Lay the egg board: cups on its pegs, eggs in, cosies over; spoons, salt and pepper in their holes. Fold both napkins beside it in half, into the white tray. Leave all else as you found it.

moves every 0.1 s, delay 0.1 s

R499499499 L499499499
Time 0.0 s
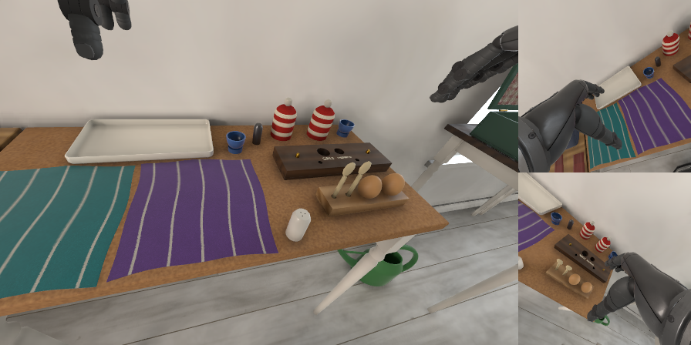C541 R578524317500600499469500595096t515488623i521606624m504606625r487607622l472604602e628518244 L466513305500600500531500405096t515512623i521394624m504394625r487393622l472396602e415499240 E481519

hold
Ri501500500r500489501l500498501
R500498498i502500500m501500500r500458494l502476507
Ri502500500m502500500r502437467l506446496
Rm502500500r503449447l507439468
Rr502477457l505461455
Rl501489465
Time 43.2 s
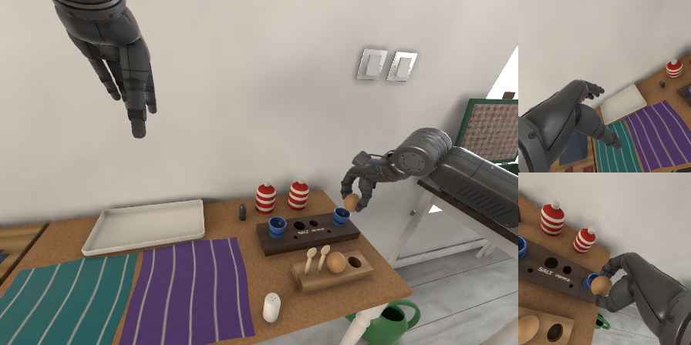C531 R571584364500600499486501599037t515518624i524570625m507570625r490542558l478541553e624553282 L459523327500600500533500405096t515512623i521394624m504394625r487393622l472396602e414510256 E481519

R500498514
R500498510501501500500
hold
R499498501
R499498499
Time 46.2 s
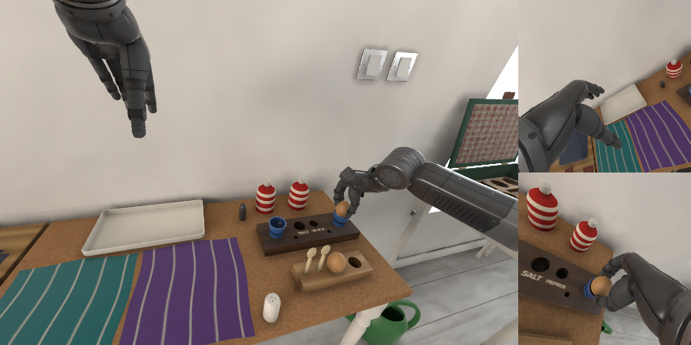C531 R571597370500600500487500599037t515518625i523571626m506571625r490542559l479541554e623556284 L459523327500600500533500405096t515512623i521394624m504394625r487393622l472396602e414510256 E481519

R499502498
R500502499
R500502499
R500502499
R499498499i500497499
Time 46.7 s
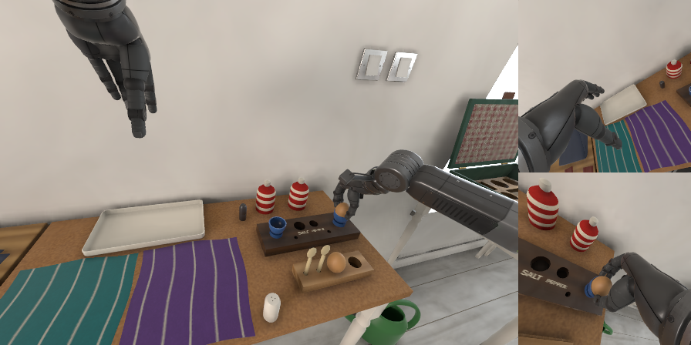C531 R571598370500600501487499599037t515518625i523571626m506570625r490542559l479541554e623556283 L459523327500600500533500405096t515512623i521394624m504394625r487393622l472396602e414510257 E481519

Rm500498500
Rt500507499
hold
hold
hold
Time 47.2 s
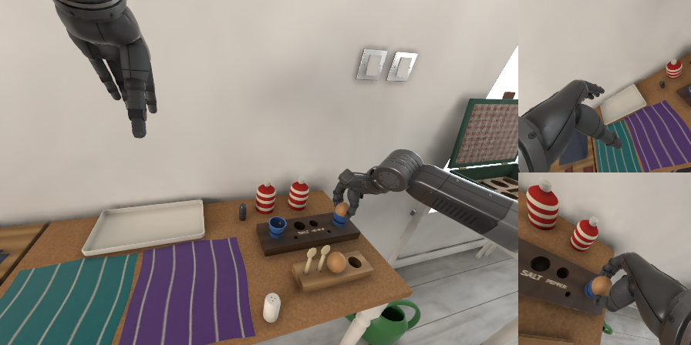C531 R571598370500600500487500599037t514518625i524570625m506571625r490542559l479541554e623556284 L459523327500600500533500405096t515512623i521394624m504394625r487393622l472396602e414510256 E481519

R500499498t500504500i500498500m500498500
Rt500501500i500499500m500499500
Rt500499500i500501500m500501500
Rt500499500i500502500m500502500
Rt500498500i500503500m500503500
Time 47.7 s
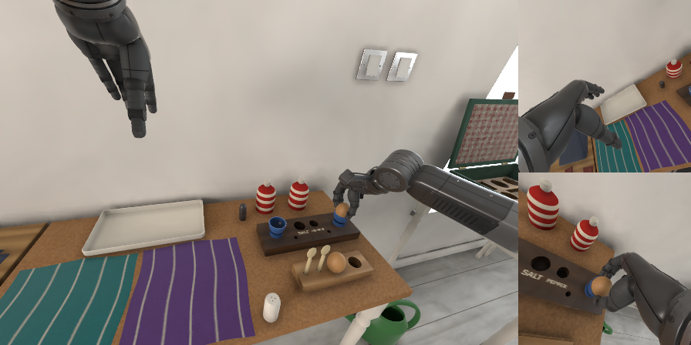C531 R571598370500600500487500599039t514517625i524571625m506572625r490542559l479541554e623556283 L459523327500600500533500405096t515512623i521394624m504394625r487393622l472396602e414510257 E481519

Rt500497500i500503500m500503500
Rt500493500i500508500m500509500r500500502l500500502
Rt501490500i500513500m500513500r500498503
Rt501493500r500499504l500500503
Rr500498503
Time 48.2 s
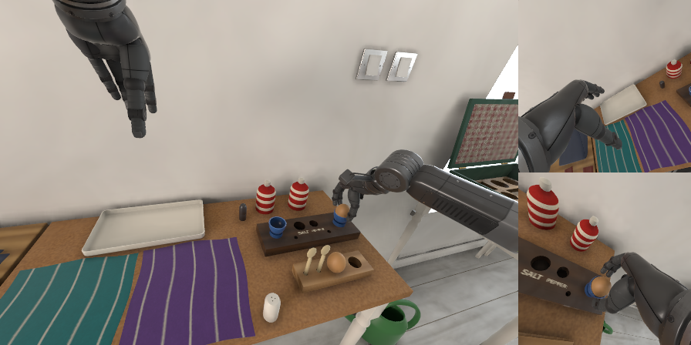C531 R571598370500600500487500599062t515508625i524585625m506585625r490541562l478540556e623556283 L459523327500600500533500405096t515512623i521394624m504394625r487393622l472396602e414510256 E481519

R499498499r500500502
Rr500500502l500500501
Rr500500502
Rl500499501
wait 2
R500493499l501500501
R500488499
R499481499l500500501
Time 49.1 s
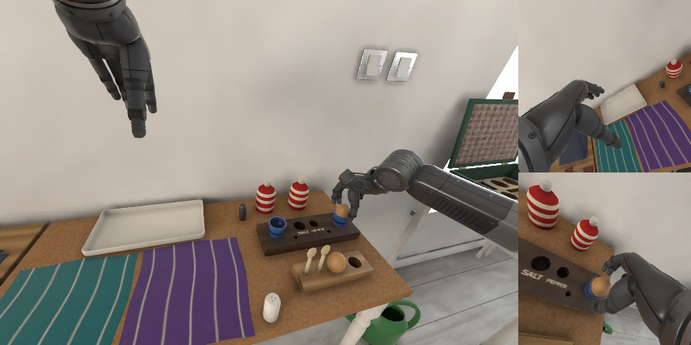C531 R571597370500600500487500599064t515507625i524586625m506586625r490540566l479540559e623556284 L459523327500600500533500405096t515512623i521394624m504394625r487393622l472396602e414510256 E481519

R499476499
R499470498
R498466495
R494468485500499500500
R490472474500497500500
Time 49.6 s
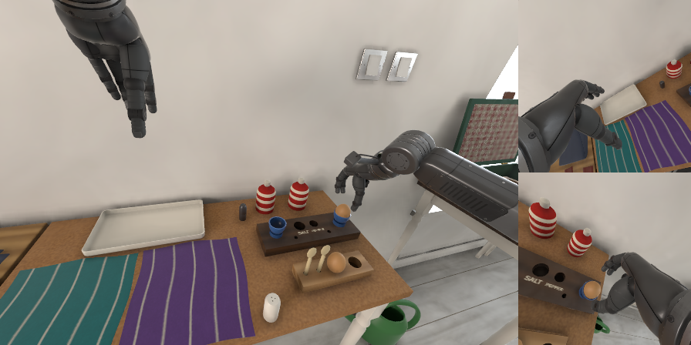C531 R570584369500600500487500599064t515507625i524586625m506586625r490540566l478540559e622554284 L459523327500600500533500405096t515512623i521394624m504394625r487393622l472396602e414510256 E481519

R487484465500495500500
R485493461500495500500
R484499460499495500500
R483500459499495500500
R483500459499494500500
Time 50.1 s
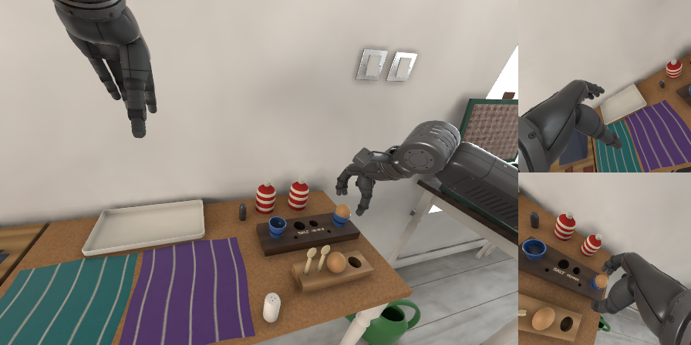C531 R563579351500600500480500598064t515507625i524586625m506586625r490540566l478540559e626554278 L459523327500600500533500405096t515512623i521394624m504394625r487393622l472396602e414510257 E481519

R484502460500494500500
R485509462500495500500
R487517467499495500500
R490528476
R494535486
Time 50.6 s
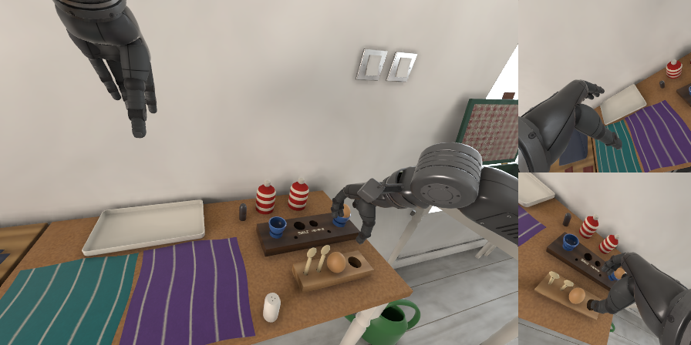C531 R556584333500600500471500596064t515507625i524586625m506586625r490540566l478540559e630556271 L459523327500600500533500405096t515512623i521394624m504394625r487393622l472396602e414510257 E481519

R498538494
R499535498
R499530499
R499525498
R500519498
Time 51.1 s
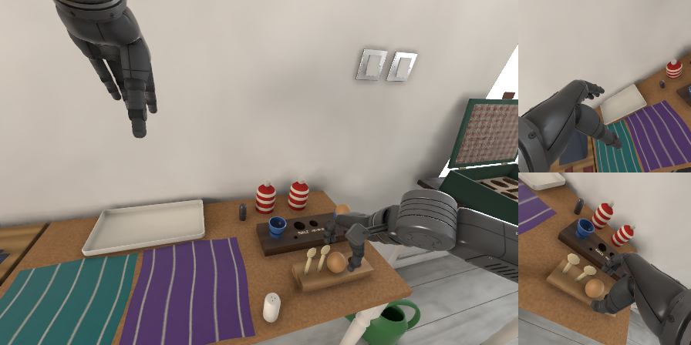C531 R555602331500600499470501596064t515507625i524586625m506586625r490540566l478540559e631558268 L459523327500600500533500405096t515512623i521394624m504394625r487393622l472396602e414510257 E481519

R500513499
R499506499
hold
R499499499
hold
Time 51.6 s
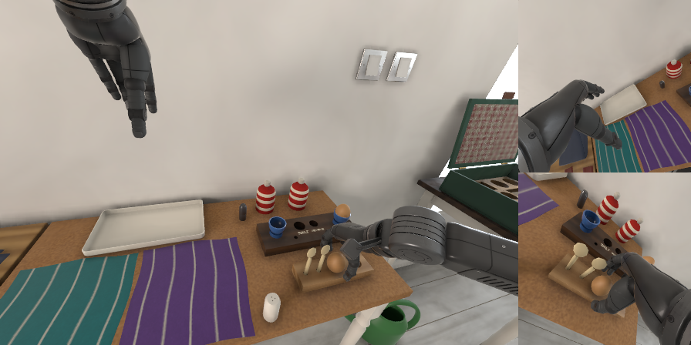C531 R555607331500600499470500596064t515507625i524586625m506586625r490540566l478540559e631558268 L459523327500600500533500405096t515512623i521394624m504394625r487393622l472396602e414511257 E481519

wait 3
Rt500504500i500495500m500495500
hold
Ri500495500m500495500
Rt500504500i500495500m500495500
Ri500495500m500495500
Rt500504500i500495500m500495500
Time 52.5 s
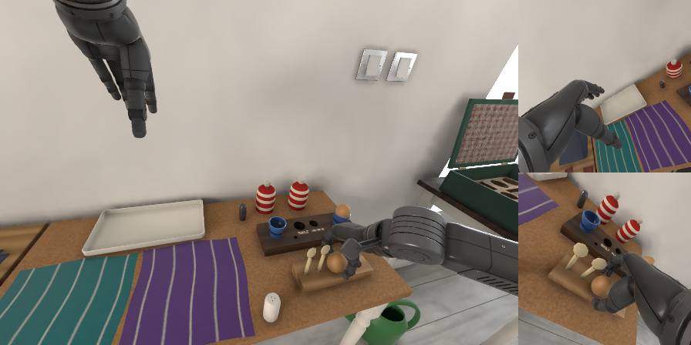C531 R555607331500600500470500596053t515512625i524579625m506579625r490540566l478540559e631558268 L459523327500600500533500405096t515512623i521394624m504394625r487393622l472396602e414511257 E481519

Rt500504500i500495500m500495500
Rt500504500i500495500m500495500
Rt500504500i500495500m500495500
Rt500505500i500495500m500495500
Rt500505500i500495500m501500500
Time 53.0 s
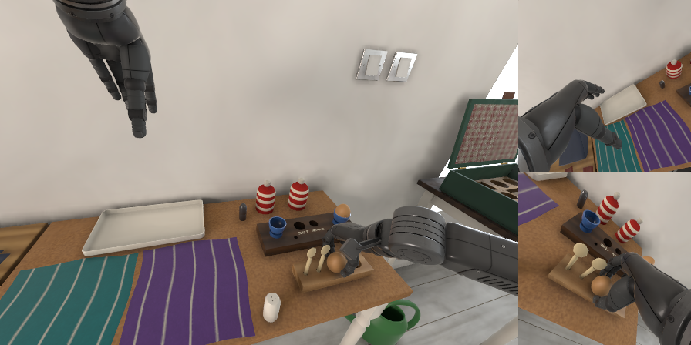C531 R555607331500600500470500596040t515517625i524572625m506572626r490540566l478540559e631558268 L459523327500600500533500405096t515512623i521394624m504394625r487393622l472396602e414511257 E481519

Rt500502500i500499500m500499500
Rt500506499i499498499m500497499r500500499l501500499
Ri499497499m500495499r500500497l501500497
Rt500505499m500496499
Rr500500497
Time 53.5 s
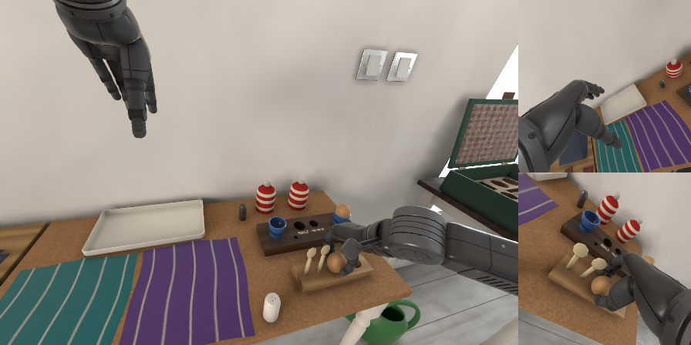C531 R555607331500600500470500596038t515519625i524571625m506572626r490540564l479540558e631558268 L459523327500600500533500405096t515512623i521394624m504394625r487393622l472396602e414510257 E481519

Rr500500497l500500498
hold
hold
R500494499r499501499l500501499
R500489499
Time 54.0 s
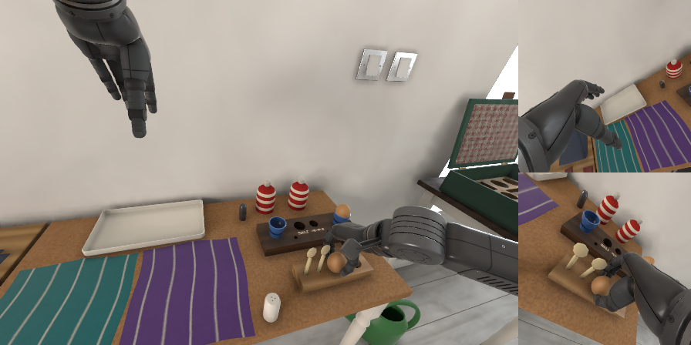C531 R555606331500600499470501595038t515518625i524571625m506572626r490540561l479540555e631558268 L459523327500600500533500405096t515512623i521394624m504394625r487393622l472396602e414510257 E481519

R500482499
R499478499t501506499r500501499l500500499
R499472499
R499467499
R499463498
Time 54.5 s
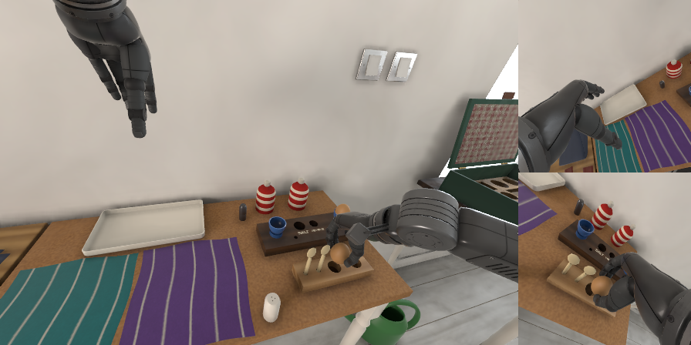C531 R555595331500600500471500596038t516518624i524571625m506571626r490541559l478541554e631557269 L459523327500600500533500405096t515512623i521394624m504394625r487393622l472396602e414510257 E481519

R498461499
R495462502
R490465506500499500500t500507499r500501499e491491520
R481476512500497500500m500496499l501500499e486489526
R473486517500496500500r500501498e482488531
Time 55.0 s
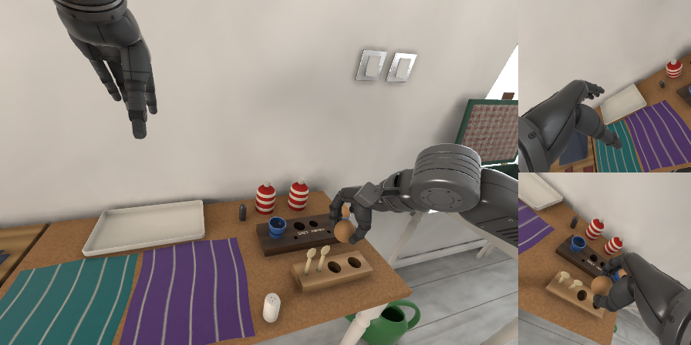C531 R552579334500600500469500595037t516519624i524571625m506571626r490542559l478541553e627554277 L459523328500600500533500405096t515512623i521394624m504394625r487393622l472396602e413510257 E481519

R469496520500496499500l500501499
R468498521501496500500
R468499521501495500500
R468499520501495500500
R467499520500495500500
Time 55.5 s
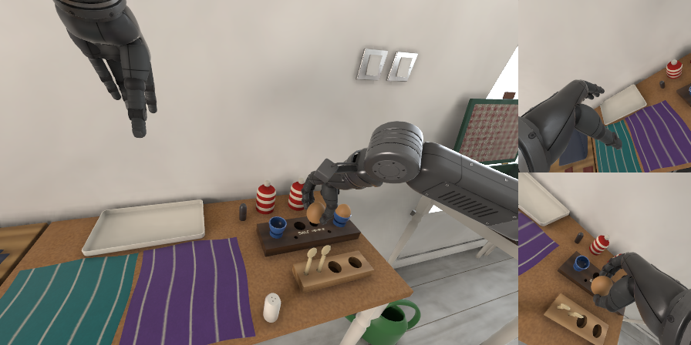C531 R536578344500600500461500592037t516519624i524571625m506571626r490543557l478541552e616550292 L459523327500600500533500405096t515512623i521394624m504394625r487393622l472396602e414510256 E481519

R468500520500496500500
R469501520501495500500e476495521
R473502518501495500500
R479506513
R486512508
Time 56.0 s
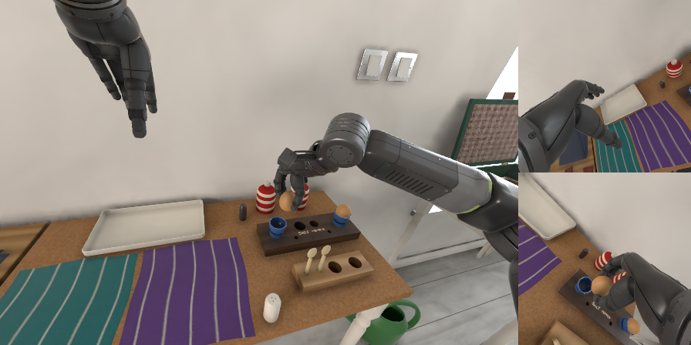C531 R522580354501600499454501589037t516519624i524571625m506571626r490543557l478541552e604548302 L459523327500600500533500405096t515512623i521394624m504394625r487393622l472396602e414510256 E481519

R492513504
R497511501
R499505499
hold
hold
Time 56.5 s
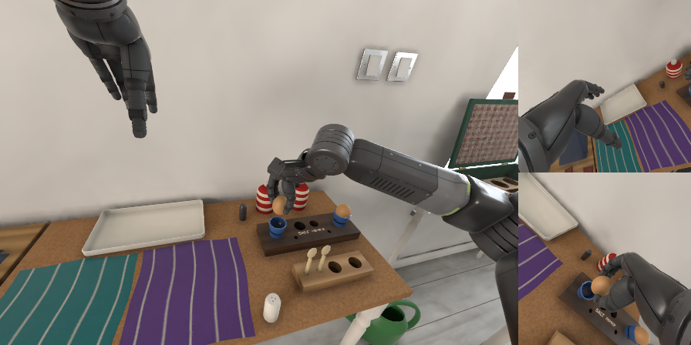C531 R520584355501600500454501589037t516519624i524571625m506571626r490543557l478541552e603550303 L459523327500600500533500405096t515512623i521394624m504394625r487393622l472396602e414510256 E481519

hold
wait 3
R499502499
R499506499
R499512499
R500515498
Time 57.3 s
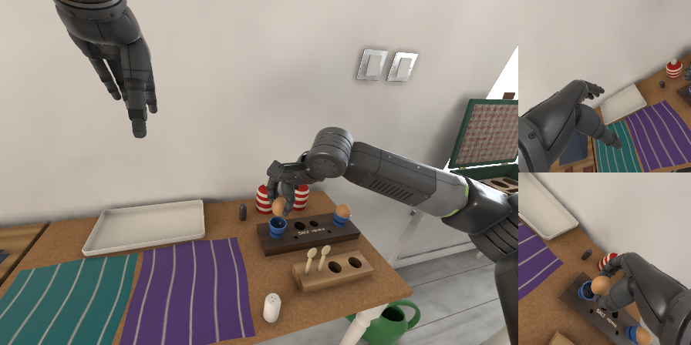C531 R520587356500600500454500589037t516519624i524571625m506571626r490543557l478541552e603551303 L459523327500600500533500405096t515512623i521394624m504394625r487393622l472396602e414510256 E481519

R500517498
R500516498
R499513499
R499509499
R499504499
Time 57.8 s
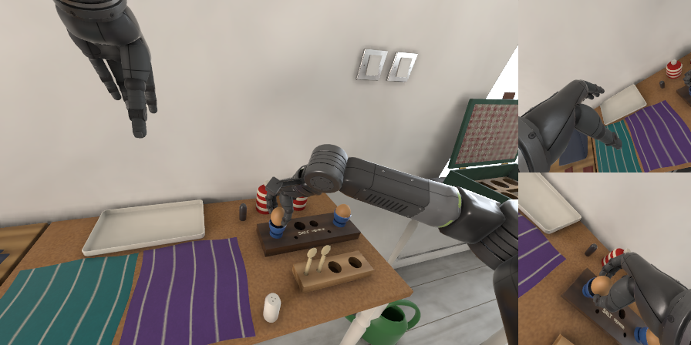C531 R520595355501600500454501589037t516519624i524571625m506571626r490543557l478541552e604555303 L459523327500600500533500405096t515512623i521394624m504394625r487393622l472396602e414510256 E481519

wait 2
R500498499
hold
R500499499
R500500499
R499501499
R499502499
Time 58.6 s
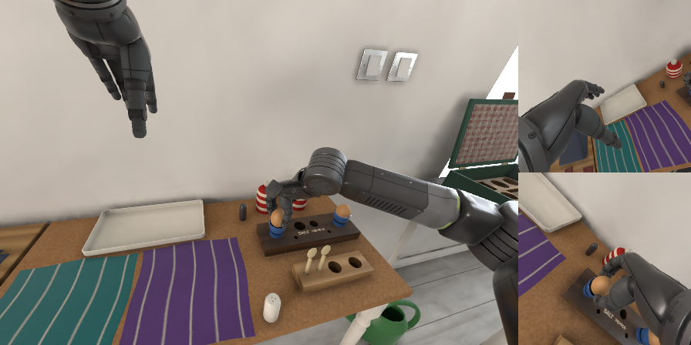C531 R520596356500600500454500589037t516519624i524571625m506571626r490543557l478541552e604555303 L459523327500600500533500405096t515512623i521394624m504394625r487393622l472396602e414510256 E481519

R499502499
R500502499
R500501498
R500502498
R499502499
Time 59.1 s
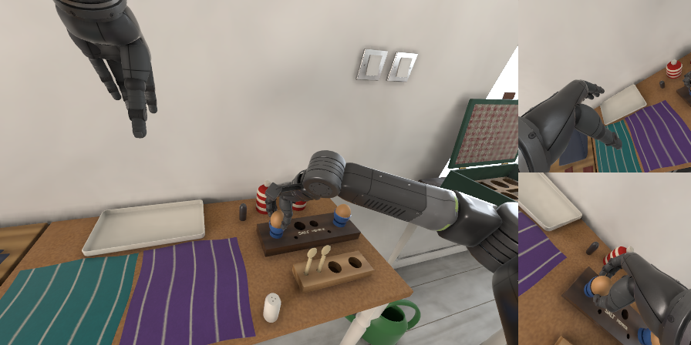C531 R520597355501600500455501589037t516519624i524571625m506571626r490543557l478541552e604556303 L459523327500600500533500405096t515512623i521394624m504394625r487393622l472396602e414510256 E481519

R499502499
R499498499
hold
hold
hold
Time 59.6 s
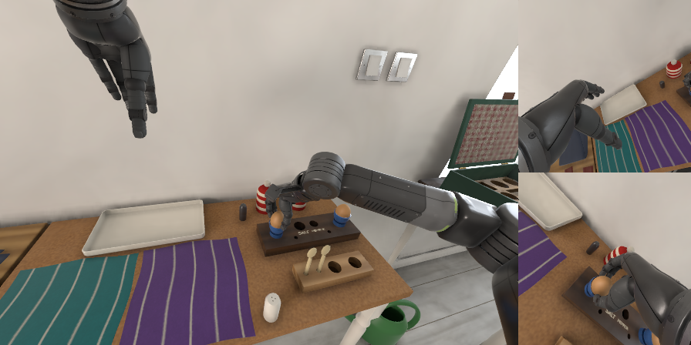C531 R520598356500600500455500589037t516518624i524571625m506571625r490543557l478541552e604556303 L459524327500600500533500405096t515512623i521394624m504394625r487393622l472396602e414510257 E481519

hold
hold
Rt499505500i500498500m500497499
Rt500502500i500499500m500499500
Rt500499500i500501500m500501500
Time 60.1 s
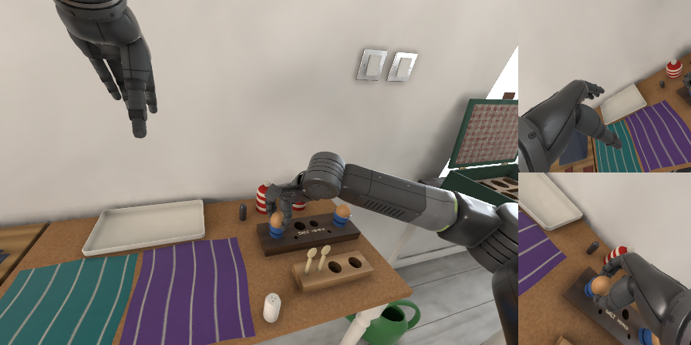C531 R520598356500600500454500589038t515518625i524571625m506571625r490543557l478541552e604556303 L459523327500600500533500405096t515512623i521394624m504394625r487393622l472396602e414510256 E481519

Ri500502500
Rt500498500i500502500m500502500
Rt500498500i500503500m500503500
Rt500493500i500509500m500509500r500498503l500500502
Ri500509500m500509500r500498504l501498505
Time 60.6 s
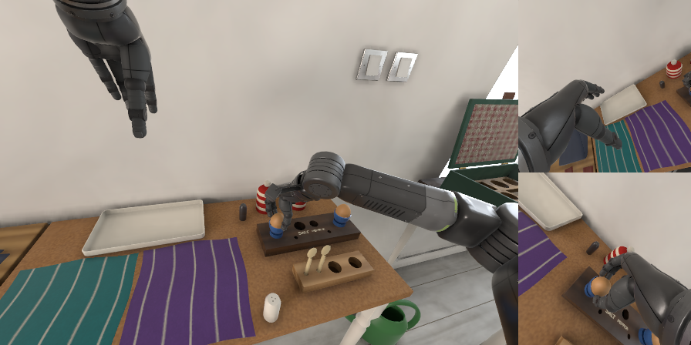C531 R520598356500600500454500589043t515516625i524574625m506574626r490542557l478541552e604556303 L459523327500600500533500405096t515512623i521394624m504394625r487393622l472396602e414510256 E481519

Rt500496500r500499503
Rt500499500r500500502l500500503
Rr500500502l500500502
hold
Rr500500502l501499502
Rr500500502
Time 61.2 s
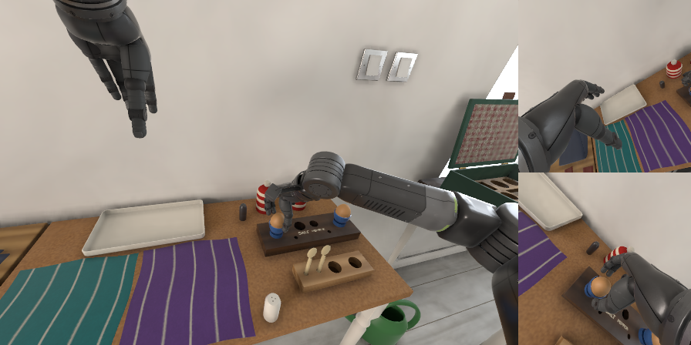C531 R520598356500600500454500589056t515511625i524582625m506582626r490541564l479539559e604556303 L459523327500600500533500405096t515512623i521394624m504394625r487393622l472396602e414510256 E481519

Rr500500502
Rr500500502
R500497499
R500493499
R500488499
R499483499
R499478499
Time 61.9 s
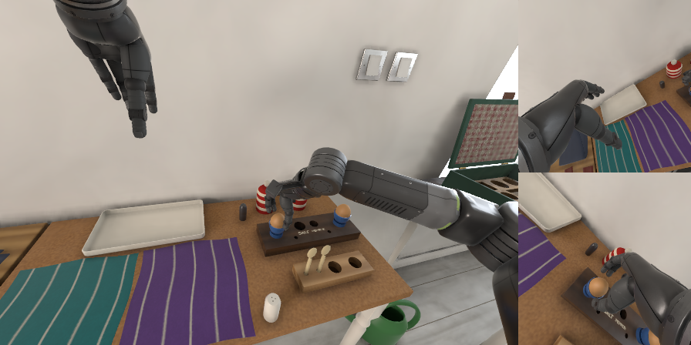C531 R520594356500600500455500589056t515511625i524582625m506582626r490541566l479539559e604555303 L459523327500600500533500405096t515512623i521394624m504394625r487393622l472396602e414510256 E481519

R499473500
R498471505
R496473513500501500500
R495479521500503500500
R494487528500505500500
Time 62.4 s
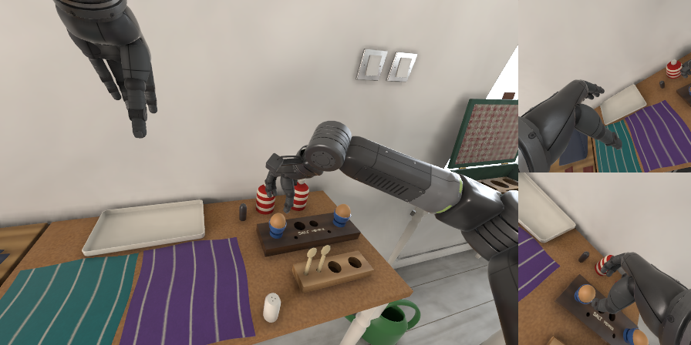C531 R519582361500600500456500590056t515511625i524582625m506582626r490541566l479539559e600551306 L459523327500600500533500405096t515512623i521394624m504394625r487393622l472396602e414510257 E481519

R493494531500505500500e480494511
R493496532501505500500
R493497532501505500500
R493498532501505500500
R493499533501505500500
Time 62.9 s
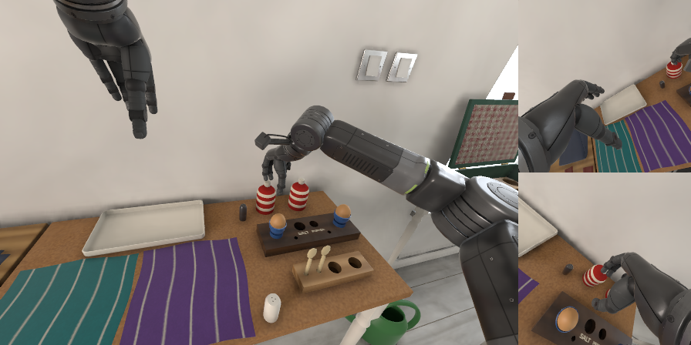C531 R516581377500600499464501593056t515511625i524582625m506582626r490541566l479539559e589549311 L459524327500600500533500405096t515512623i521394624m504394625r487393622l472396602e414510256 E481519

R493500532501506500500
R494505528501505500500
R495512521501503500500
R497518514
R498520506
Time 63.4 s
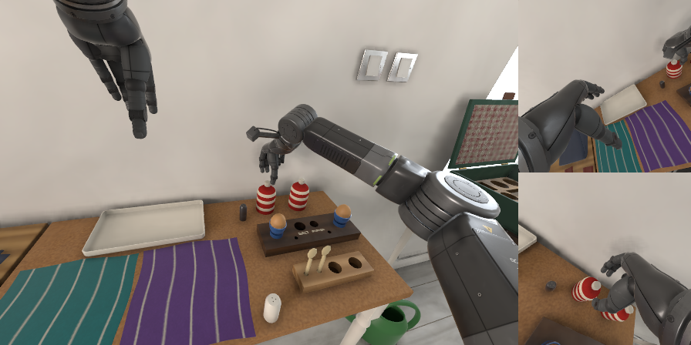C531 R514585390500600499470501595056t515511625i524582625m506582626r490541566l479539559e579551315 L459524327500600500533500405096t515512623i521394624m504394625r487393622l472396602e414510256 E481519

R499516501e499505501
R500512499
R500507499
hold
hold
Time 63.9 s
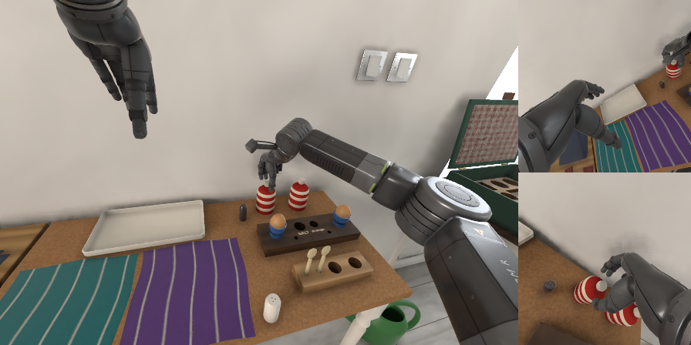C531 R513592391500600500470500595056t515511625i524582625m506582626r490541566l479539559e579553315 L459524327500600500533500405096t515512623i521394624m504394625r487393622l472396602e414510256 E481519

hold
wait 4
Rt500505500i500495500m500495500
hold
Rt500505500i500495500m500495500
Rt500504500i500495500m500494500
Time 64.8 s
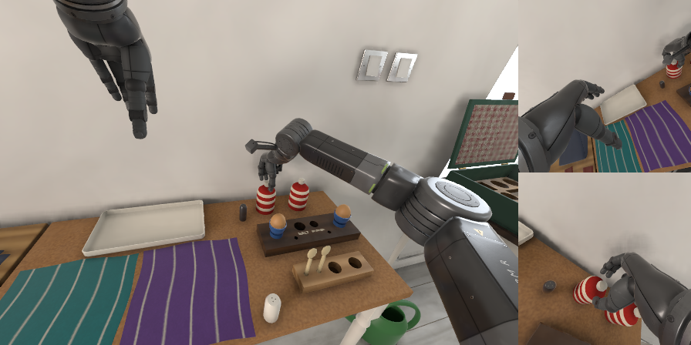C531 R513591391500600500470500595047t515515625i524577625m506578626r490541566l479539559e579553315 L459524327500600500533500405096t515512623i521394624m504394625r487393622l472396602e414510256 E481519

Rt500504500i500495500m500494500
Rt500504500i500495500m500494500
Rt500504500i500495500m500494500
Rt500505500i500495500m500494500
Rt500505500i500494500m500494500
